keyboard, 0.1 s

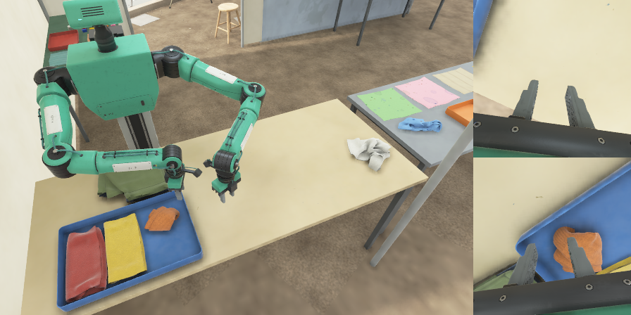R -251 946 727, -1 100 0, -3 0 -100, 42. L -56 947 703, -1 100 0, 73 0 68, 38. Base. Camera 1870, -1 72 70, 100 2 0

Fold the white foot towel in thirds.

R> d3 f1 w3 L> d2 f1 e1
